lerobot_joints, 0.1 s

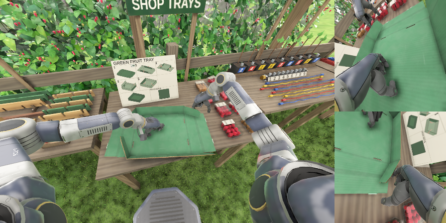R joints 44 65 -62 68 71 -88 -47, 556 -268 57, -11 -23 -97, 46 85 -25, 49, tips 14 3 124, 14 91 125, 6 43 74, -10 40 66, -21 39 59. L joints 37 79 -109 97 75 -35 1, 456 31 -1, 0 0 -100, -46 89 0, 29, tips 16 -17 107, 16 -77 107, 6 -44 74, -10 -40 67, -21 -39 60. Torso joints 522. Base. Head -6 49. Camera 109 -8 581, 66 -7 -75, -10 -100 0
{"right_j1.pos": 43.5, "right_j2.pos": 64.7, "right_j3.pos": -61.7, "right_j4.pos": 67.6, "right_j5.pos": 71.2, "right_j6.pos": -88.0, "right_j7.pos": -47.0, "right_grip.pos": 52, "right_thumb_x.pos": 14.4, "right_thumb_y.pos": 2.7, "right_thumb_z.pos": 124.4, "right_index_x.pos": 14.4, "right_index_y.pos": 90.9, "right_index_z.pos": 125.4, "right_middle_x.pos": 6.3, "right_middle_y.pos": 43.5, "right_middle_z.pos": 73.9, "right_ring_x.pos": -9.6, "right_ring_y.pos": 40.3, "right_ring_z.pos": 65.6, "right_little_x.pos": -21.3, "right_little_y.pos": 39.2, "right_little_z.pos": 59.4, "left_j1.pos": 37.2, "left_j2.pos": 79.1, "left_j3.pos": -109.4, "left_j4.pos": 96.6, "left_j5.pos": 75.4, "left_j6.pos": -35.4, "left_j7.pos": 0.9, "left_grip.pos": 30, "left_thumb_x.pos": 15.5, "left_thumb_y.pos": -16.8, "left_thumb_z.pos": 106.7, "left_index_x.pos": 16.1, "left_index_y.pos": -77.2, "left_index_z.pos": 107.0, "left_middle_x.pos": 6.1, "left_middle_y.pos": -43.9, "left_middle_z.pos": 74.3, "left_ring_x.pos": -9.7, "left_ring_y.pos": -40.2, "left_ring_z.pos": 66.6, "left_little_x.pos": -21.0, "left_little_y.pos": -39.1, "left_little_z.pos": 59.5, "t1.pos": 522.3, "forward.pos": 0.0, "left.pos": 0.0, "turn_left.pos": 0.0, "pan.pos": -5.7, "tilt.pos": 48.6}

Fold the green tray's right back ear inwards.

{"right_j1.pos": 48.1, "right_j2.pos": 60.2, "right_j3.pos": -61.4, "right_j4.pos": 80.2, "right_j5.pos": 70.7, "right_j6.pos": -89.7, "right_j7.pos": -41.0, "right_grip.pos": 51, "right_thumb_x.pos": 14.5, "right_thumb_y.pos": 2.7, "right_thumb_z.pos": 124.5, "right_index_x.pos": 14.9, "right_index_y.pos": 90.3, "right_index_z.pos": 124.7, "right_middle_x.pos": 6.3, "right_middle_y.pos": 43.7, "right_middle_z.pos": 74.3, "right_ring_x.pos": -9.7, "right_ring_y.pos": 39.9, "right_ring_z.pos": 65.4, "right_little_x.pos": -21.1, "right_little_y.pos": 39.2, "right_little_z.pos": 59.5, "left_j1.pos": 37.2, "left_j2.pos": 78.3, "left_j3.pos": -109.9, "left_j4.pos": 95.8, "left_j5.pos": 75.5, "left_j6.pos": -34.8, "left_j7.pos": 0.1, "left_grip.pos": 30, "left_thumb_x.pos": 16.0, "left_thumb_y.pos": -16.3, "left_thumb_z.pos": 106.9, "left_index_x.pos": 16.1, "left_index_y.pos": -77.2, "left_index_z.pos": 108.0, "left_middle_x.pos": 6.1, "left_middle_y.pos": -43.9, "left_middle_z.pos": 74.3, "left_ring_x.pos": -9.8, "left_ring_y.pos": -41.0, "left_ring_z.pos": 66.2, "left_little_x.pos": -20.7, "left_little_y.pos": -39.1, "left_little_z.pos": 59.5, "t1.pos": 521.4, "forward.pos": 0.1, "left.pos": -0.1, "turn_left.pos": 0.0, "pan.pos": -5.8, "tilt.pos": 48.6}
